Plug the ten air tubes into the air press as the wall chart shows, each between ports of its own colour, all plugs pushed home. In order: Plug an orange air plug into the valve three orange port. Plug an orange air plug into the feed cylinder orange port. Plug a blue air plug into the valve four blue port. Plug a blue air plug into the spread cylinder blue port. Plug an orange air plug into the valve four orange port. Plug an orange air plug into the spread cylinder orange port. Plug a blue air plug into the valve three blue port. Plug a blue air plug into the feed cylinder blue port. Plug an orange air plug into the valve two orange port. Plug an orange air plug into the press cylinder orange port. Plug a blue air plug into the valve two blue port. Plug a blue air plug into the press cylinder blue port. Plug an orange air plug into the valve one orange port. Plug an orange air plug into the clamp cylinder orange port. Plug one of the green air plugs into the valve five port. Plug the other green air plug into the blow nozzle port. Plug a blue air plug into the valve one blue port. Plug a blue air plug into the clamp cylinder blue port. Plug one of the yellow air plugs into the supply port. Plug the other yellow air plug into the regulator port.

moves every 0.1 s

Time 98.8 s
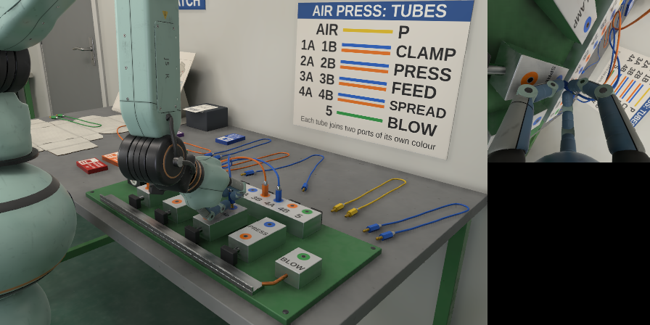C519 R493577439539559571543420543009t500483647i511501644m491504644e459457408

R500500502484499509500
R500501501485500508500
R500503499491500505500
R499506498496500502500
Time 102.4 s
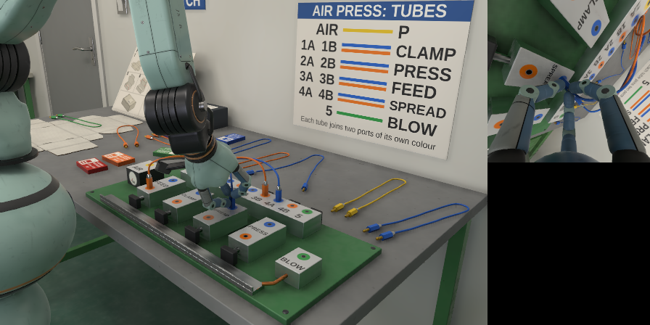C519 R493577440530579553552440561008t500485647i509504642m492506641e453445423

R502510502
R500510504
R497510504
R497510502
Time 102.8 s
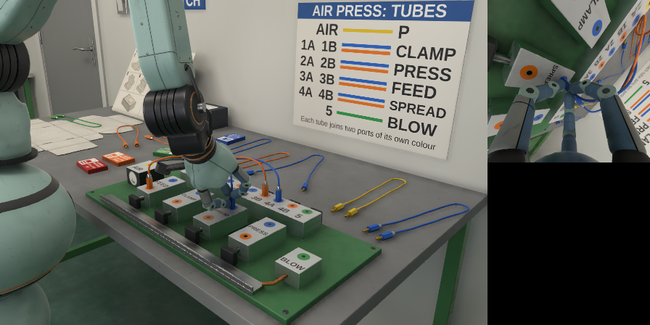C519 R493577440531579553552440561009t500485647i509505642m491507641e453445423

R499510501
R499509501
R499509501
hold
hold
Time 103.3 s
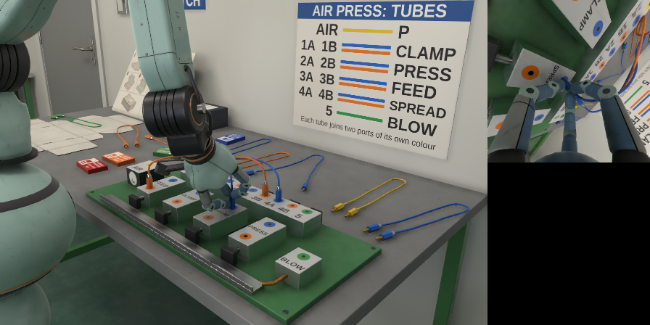C519 R493578440530579553552440561009t500485647i509506642m492508641e453445423

R499503502t500496500i510505506m489503507
R499499501i511506506m487503508
R500498501t500496500i513507507m486504508
R501498501i507503502m492503503
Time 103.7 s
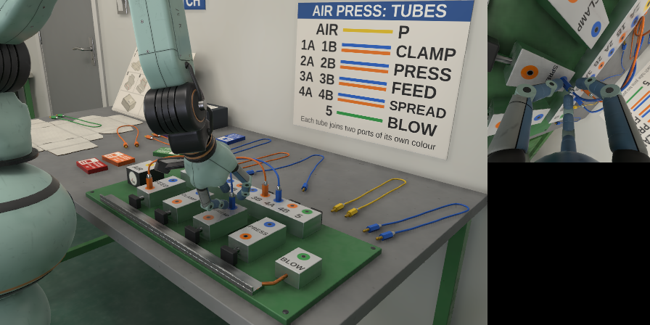C519 R493577440529580552553441561027t500481647i519512648m480511649e452445423

R500498500i500500499m500500499
R500498500m504499498
Ri497499499m504499498
hold
Ri499499500
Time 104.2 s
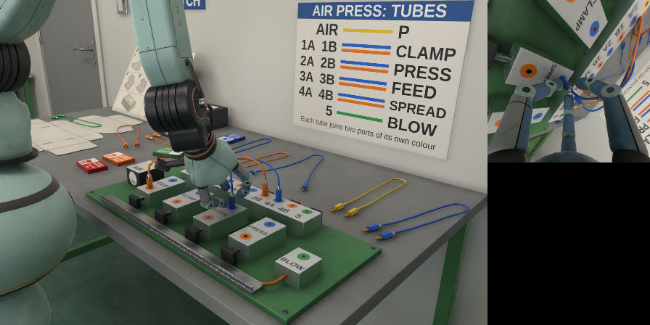C519 R493576440529580552553441561024t500480647i517510647m483510647e451444423

hold
Rt500498500i501500500m499501500
R499499499
Rt500499500
hold
R500499499
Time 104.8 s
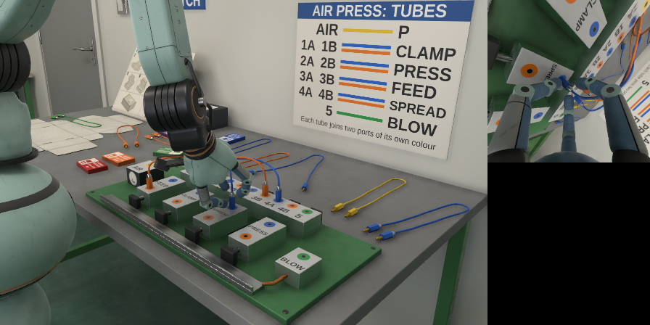C519 R493576440529580552553441561026t500479647i518510647m482511647e451444423

R499498498
R499496497
R497491495500501499500
R495486493500503498500
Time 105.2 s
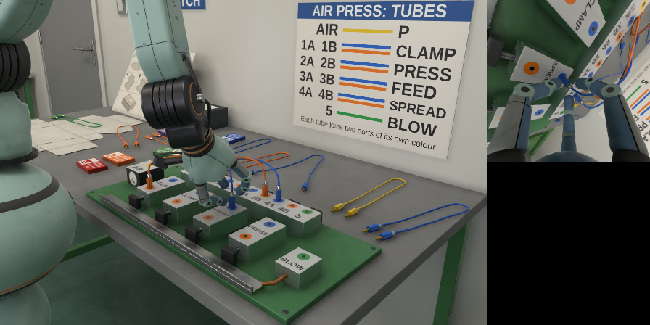C519 R492574439530580552553440561026t500479647i518510647m482511647e449442423

R494479490499503497500
R493473489497503496500
R494470492493504495500
R496470498488504494500
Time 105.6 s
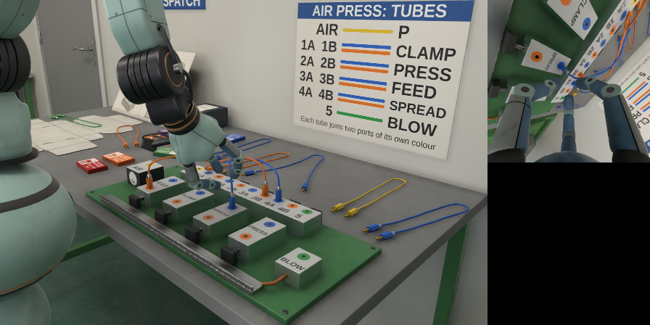C519 R490562434538580546552440561026t500479647i518510647m482511647e437433425

R498474511485501494500
R499481525484498495500
R500488534483497496500
R500492537483495497500
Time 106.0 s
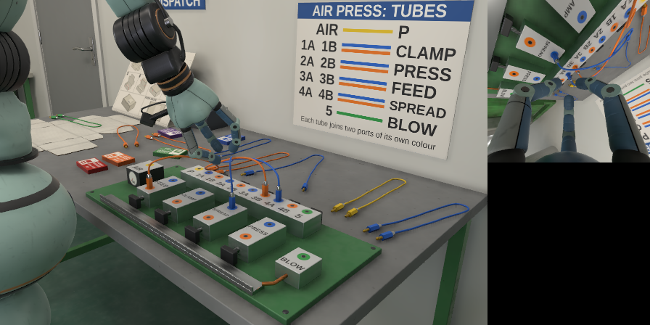C519 R489553443545586526547453575026t500479647i518510647m482511647e421424439

R500495540483495498500
R499497539484496499500
R499499529489497501500
R500500516494499501500
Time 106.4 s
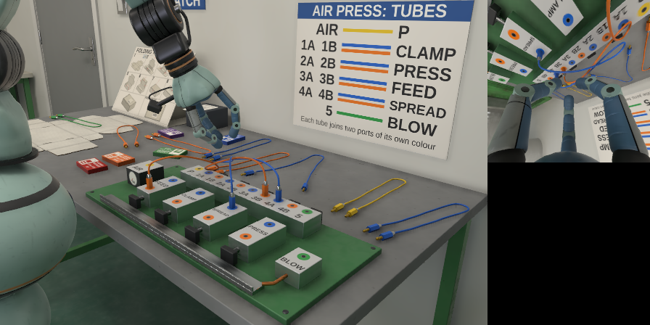C519 R489552459545589509542471586026t500479647i518510647m482511647e414423448

R503499509496500499500
R502499509496500500500
R499500511496499501500
R499500511496499502500
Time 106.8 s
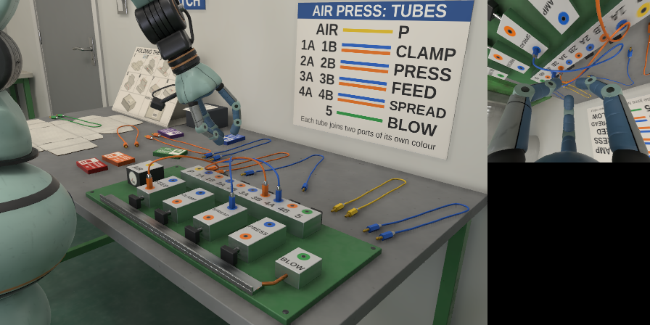C519 R489552463545589503541476588026t500479647i518510647m482511647e414423450

R500500510496500501500
R500500510496500501500
R500500516494500501500
R501500529489502502500
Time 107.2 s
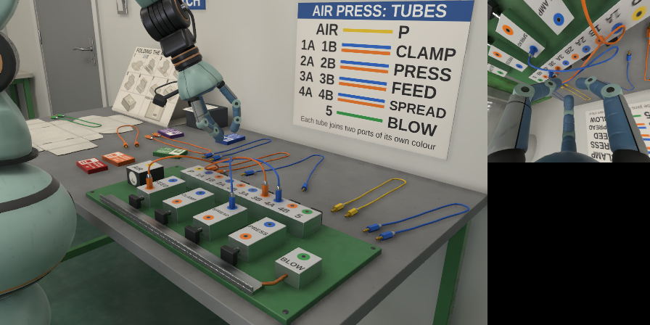C519 R489552468544590496542483589026t500479647i518510647m482511647e415424453

R502500540485504504500
R501501544485507506500
R501501542487509507500
R501501540488510508500
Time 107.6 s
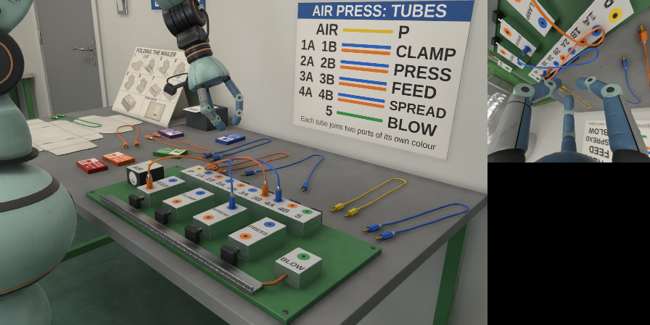C519 R489551486534590473551507586026t500479647i518510647m482511647e422431467

R501502538490511509500
R502504536492512509500
R502506534493513510500
R502508532494513512500
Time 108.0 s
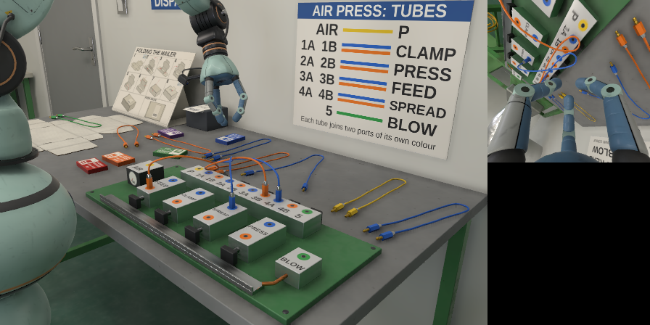C519 R489553502514589456563526573026t500479647i518510647m482511647e432444481

R502510531496512513500
R502513528497511513500
R502517526498510513500
R502521523499510514500
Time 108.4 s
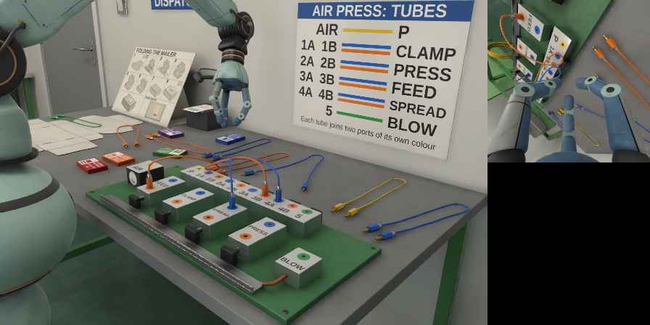C519 R489558515488586451568543560026t500479647i518510647m482511647e443462492

R502525519499510515500
R503529515499509516500
R503532510500508516500
R503535505501508515500
